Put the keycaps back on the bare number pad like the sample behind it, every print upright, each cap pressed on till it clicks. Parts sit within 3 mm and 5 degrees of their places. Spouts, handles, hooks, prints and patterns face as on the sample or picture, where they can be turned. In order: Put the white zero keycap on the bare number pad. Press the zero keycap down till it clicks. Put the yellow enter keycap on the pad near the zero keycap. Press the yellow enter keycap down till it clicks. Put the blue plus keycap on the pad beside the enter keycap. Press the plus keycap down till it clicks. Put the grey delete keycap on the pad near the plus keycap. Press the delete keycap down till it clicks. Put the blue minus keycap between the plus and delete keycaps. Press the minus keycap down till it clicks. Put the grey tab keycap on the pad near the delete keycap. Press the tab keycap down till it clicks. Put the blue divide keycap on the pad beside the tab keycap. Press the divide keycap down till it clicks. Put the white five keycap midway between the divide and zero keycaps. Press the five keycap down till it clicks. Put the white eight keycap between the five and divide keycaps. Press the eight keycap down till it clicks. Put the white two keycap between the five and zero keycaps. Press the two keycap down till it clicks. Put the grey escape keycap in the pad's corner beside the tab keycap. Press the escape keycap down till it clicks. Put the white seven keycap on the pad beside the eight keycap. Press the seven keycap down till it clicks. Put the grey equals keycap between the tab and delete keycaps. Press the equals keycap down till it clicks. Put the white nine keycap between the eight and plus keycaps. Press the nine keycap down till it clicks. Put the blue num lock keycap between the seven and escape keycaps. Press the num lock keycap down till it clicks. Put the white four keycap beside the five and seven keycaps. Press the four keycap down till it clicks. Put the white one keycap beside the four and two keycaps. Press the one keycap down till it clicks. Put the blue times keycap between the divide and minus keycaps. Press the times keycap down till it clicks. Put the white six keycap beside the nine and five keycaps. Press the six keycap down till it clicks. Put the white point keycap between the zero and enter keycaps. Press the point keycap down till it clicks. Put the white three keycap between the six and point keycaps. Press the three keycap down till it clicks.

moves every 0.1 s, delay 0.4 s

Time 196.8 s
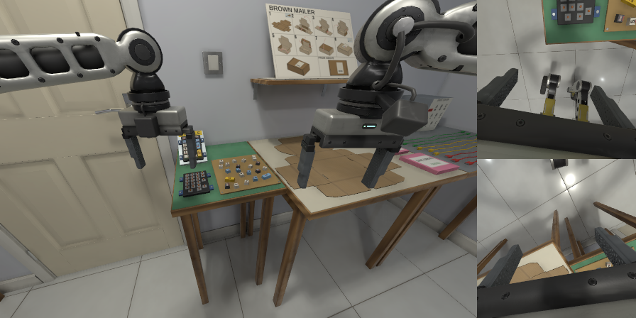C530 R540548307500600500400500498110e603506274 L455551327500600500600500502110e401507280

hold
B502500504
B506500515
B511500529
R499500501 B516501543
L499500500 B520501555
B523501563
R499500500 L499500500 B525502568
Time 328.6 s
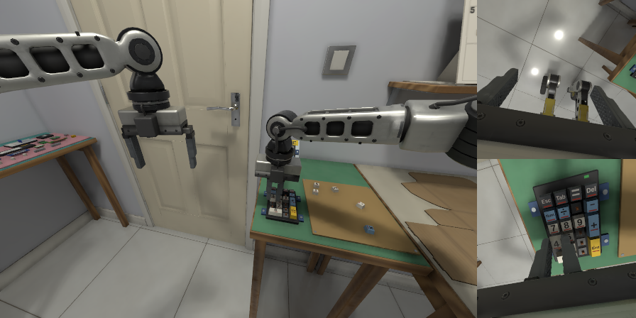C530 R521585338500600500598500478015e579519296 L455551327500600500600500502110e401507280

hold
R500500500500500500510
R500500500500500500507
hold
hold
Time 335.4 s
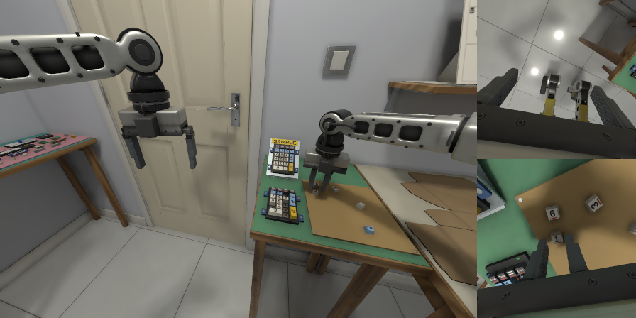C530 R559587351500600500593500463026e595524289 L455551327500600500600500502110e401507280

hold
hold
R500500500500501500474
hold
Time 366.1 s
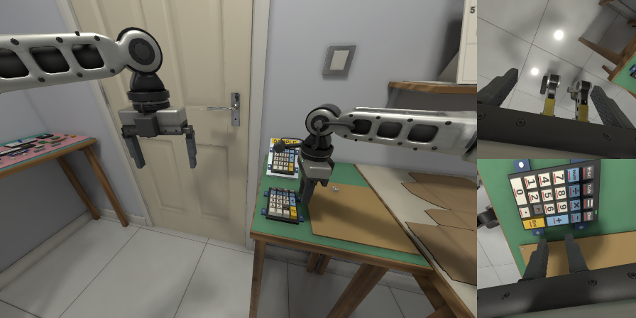C530 R544580336500600500511500599026e598522287 L455551327500600500600500502110e401507280

R535508520501492499500
R524509515501495500500
R514509509500497500500
R506506504
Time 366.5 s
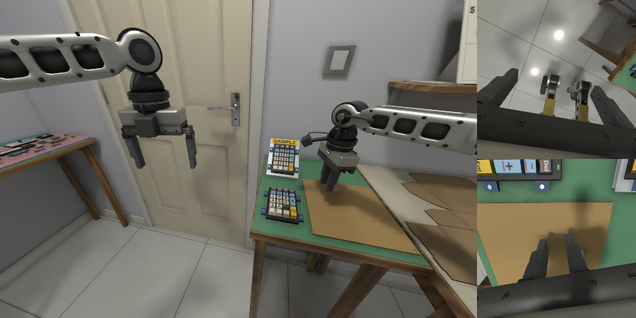C530 R565580348499600499498501600026e601525285 L455551327500600500600500502110e401507280

hold
hold
hold
hold
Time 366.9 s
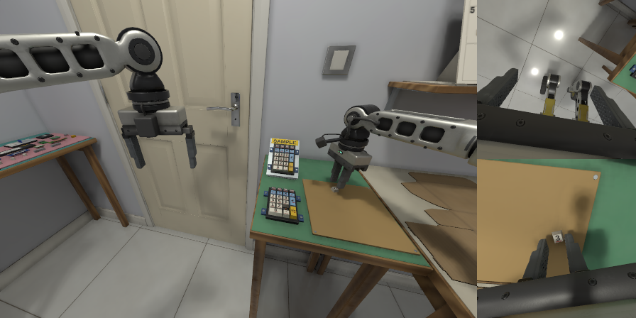C530 R577584355499600500489500599026e600528286 L455551327500600500600500502110e401507280

R500505500
R499510500
R499511500
R500508500
R500505500
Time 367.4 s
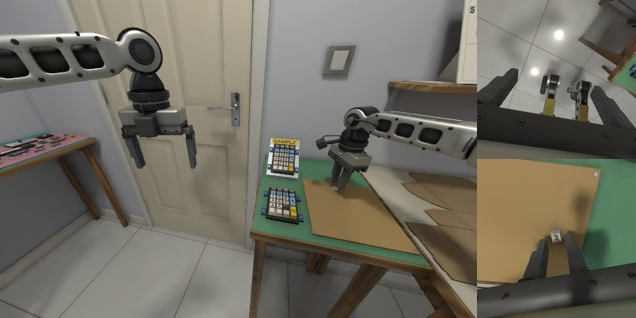C530 R577585355500600500489500599026e600528286 L455551327500600500600500502110e401507280

R500503500
hold
hold
R500500500500500500474
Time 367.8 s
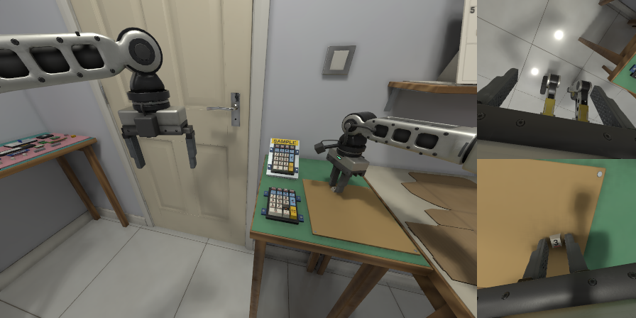C530 R577589355500600500489500599026e600530287 L455551327500600500600500502110e401507280

hold
hold
hold
hold
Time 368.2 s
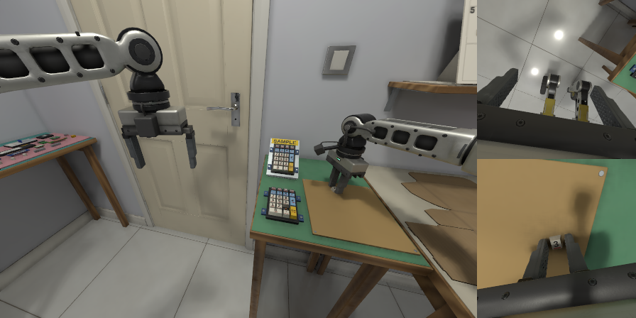C530 R577590355500600500489500599026e600530287 L455551327500600500600500502110e401507280

hold
R500494500
R499488499500501500500
R492487496500508500500
R484490492500518500500
R474489488500530500500
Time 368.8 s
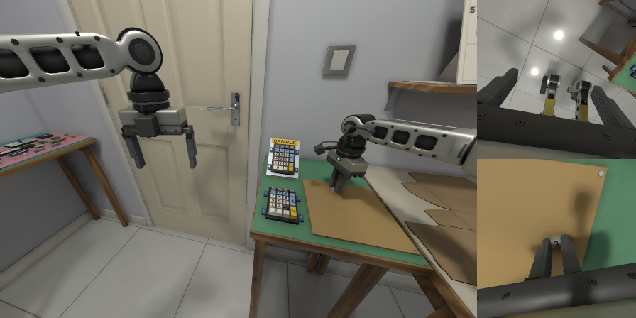C530 R577589355500600500489500599015e600530287 L455551327500600500600500502110e401507280

R466488484500539500500e498487499
R462491481500544500500
R461496481500546500500
R460499481500546500500
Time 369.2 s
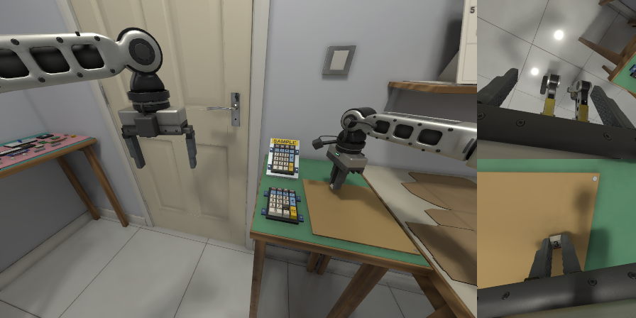C530 R573585353500600500503500600015e600528286 L455551327500600500600500502110e401507280

R459500481500547500500
R460500480500547501500e488490506
R461502481500546501500
R464503483500542500500
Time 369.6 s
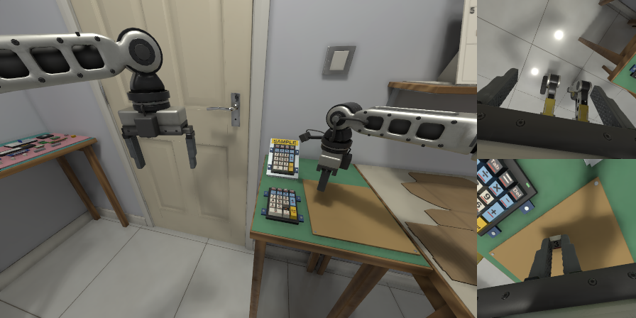C530 R558581345500600500562500578015e599523286 L455551327500600500600500502110e401507280

R470505485499536500500
R480505490500526501500
R488505495500515501500
R494503498500506500500
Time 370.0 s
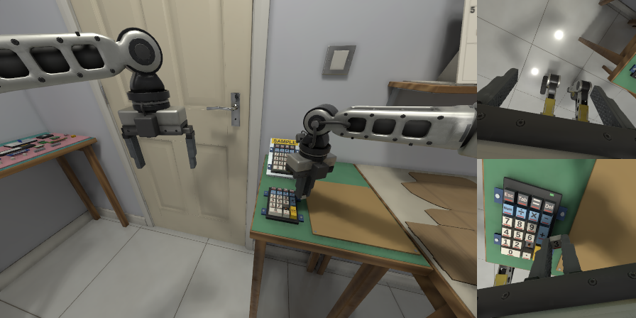C530 R540581336500600500598500520015e594519289 L455551327500600500600500502110e401507280

R499501499500502500500
hold
hold
R500503501
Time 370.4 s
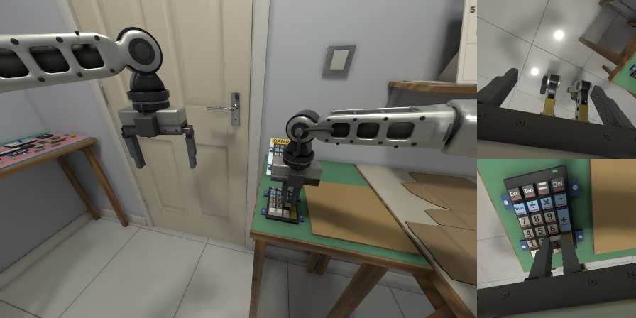C530 R530583331500600500598500480015e589518291 L455551327500600500600500502110e401507280

R500506500
R500507500
R500505500
hold
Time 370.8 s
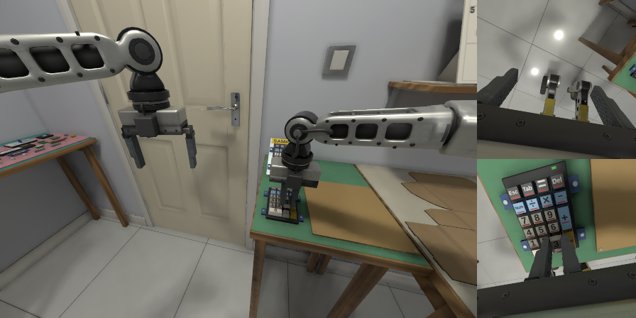C530 R530583331500600500598500478015e589518291 L455551327500600500600500502110e401507280

hold
hold
R501500500500500500510
R501500500500500500507
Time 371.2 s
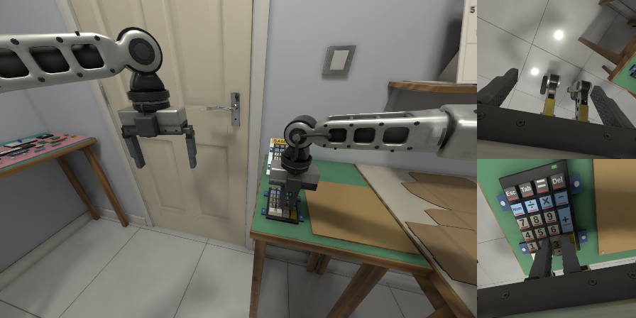C530 R530586331500600500598500478015e589519291 L455551327500600500600500502110e401507280

hold
hold
R500498500
R500495500
R500494500
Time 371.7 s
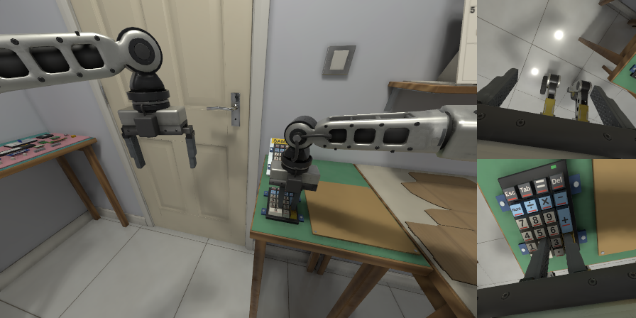C530 R530586331500600500598500478022e589519291 L455551327500600500600500502110e401507280

hold
R499499500
hold
R500500500
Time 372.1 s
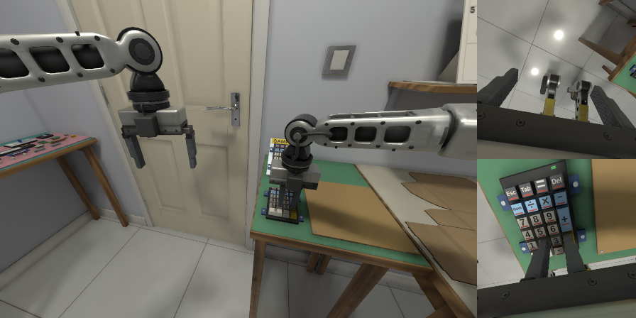C530 R530585331500600500598500478022e589519291 L455551327500600500600500502110e401507280

R500500500500500500478
hold
R500500500
hold
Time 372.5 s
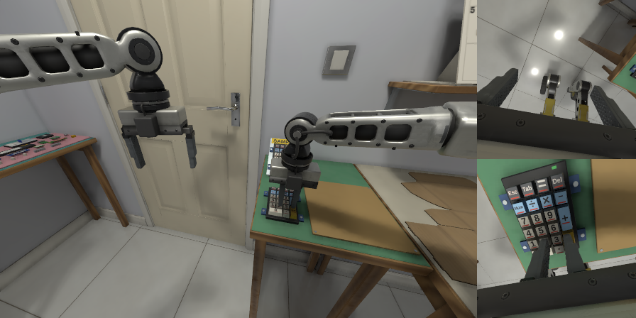C530 R530584331500600500598500478022e589518291 L455551327500600500600500502110e401507280

R500502500
R500505500
R500508500
R500509500
R500510500
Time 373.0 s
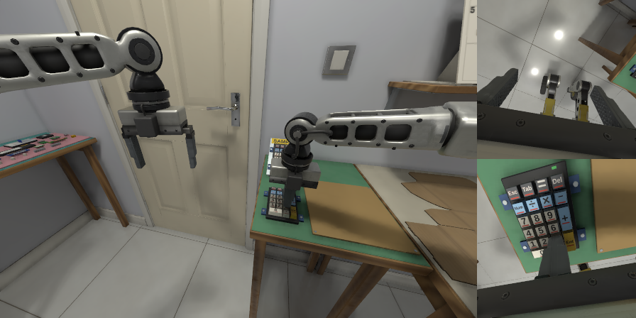C530 R530584331500600500598500478000e589518291 L455551327500600500600500502110e401507280

R501514500
R501515500
hold
hold
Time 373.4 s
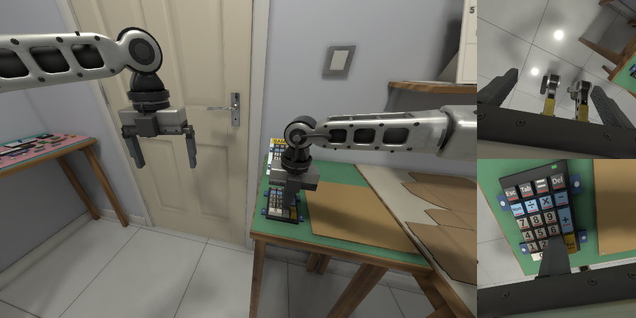C530 R530586331500600501598500478000e589519292 L455551327500600500600500502110e401507280

R500503500
R500492500499500500534e498493499
R500487500
R500484500500500500540
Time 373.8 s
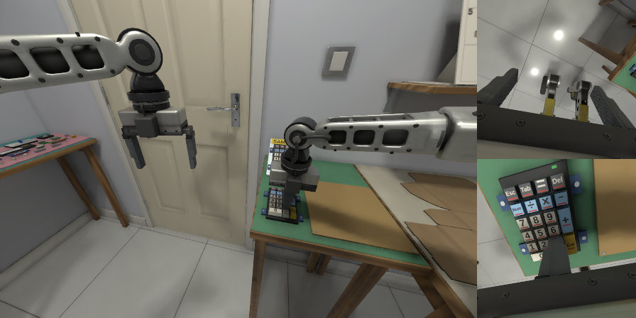C530 R530586332500600501598501478000e589520292 L455551327500600500600500502110e401507281

R500479502500500500530
R498472504500500500531
R497468505
R496470507
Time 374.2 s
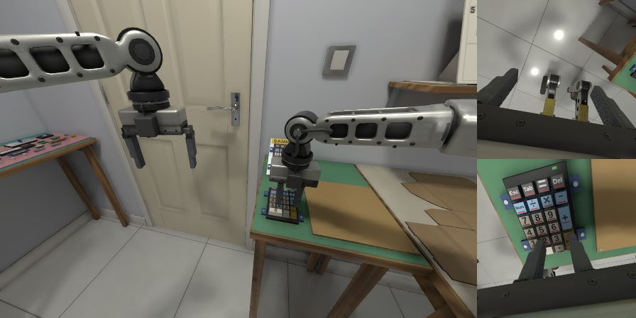C530 R530583331500600500598500478047e589517291 L455551327500600500600500502110e401507280

R496478506
R498487504
R500494502
hold
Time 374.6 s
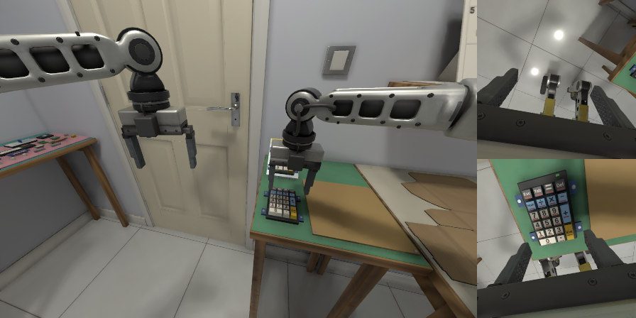C530 R529570333500600500597500478080e588513290 L455551327500600500600500502110e401507280

hold
hold
hold
hold
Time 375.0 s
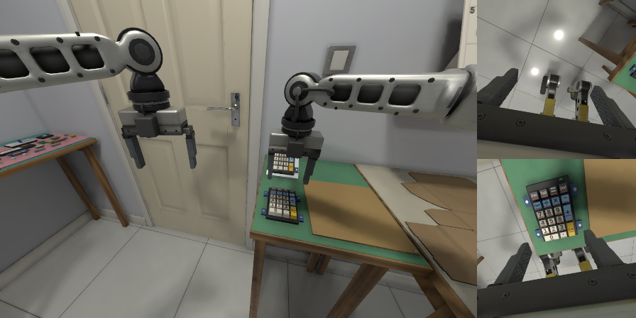C530 R528565334500600500598500478080e585511290 L455551327500600500600500502110e401507280

hold
hold
hold
hold
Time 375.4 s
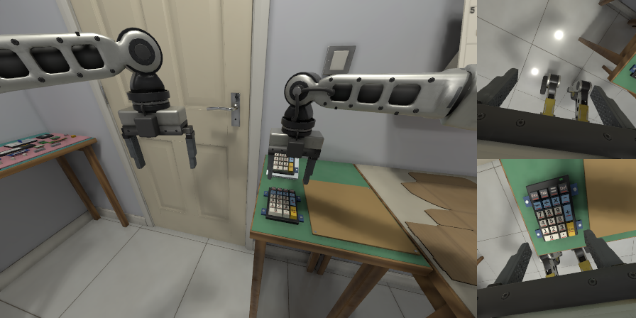C530 R528565334500600500598500478080e585511290 L455551327500600500600500502110e401507280

hold
hold
hold
hold
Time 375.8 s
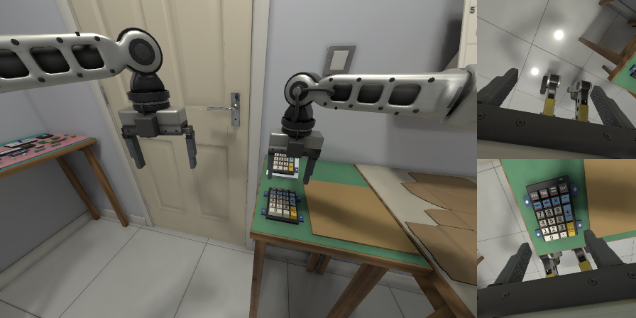C530 R528565334500600500598500478080e585511290 L455551327500600500600500502110e401507280

done
